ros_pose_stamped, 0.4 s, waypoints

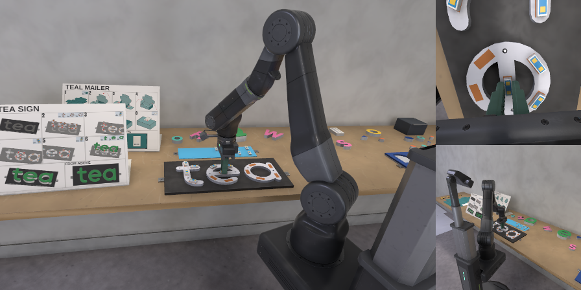R 463 102 38, 0 0 -100, 96 -26 0, 11. Base. Camera -324 547 586, 80 -42 -44, -43 -90 6
pose: {position: {x: 0.4630, y: 0.1015, z: 0.0379}, orientation: {x: -0.795, y: -0.607, z: 0.001, w: 0.000}}
gripper: {position: 0.0106}
base: {forward: 0.0000, left: 0.0000, turn_left: 0.000}

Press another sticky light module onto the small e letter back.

pose: {position: {x: 0.4632, y: 0.1016, z: 0.0362}, orientation: {x: -0.795, y: -0.607, z: 0.001, w: 0.000}}
gripper: {position: 0.0236}
base: {forward: 0.0001, left: -0.0001, turn_left: 0.000}
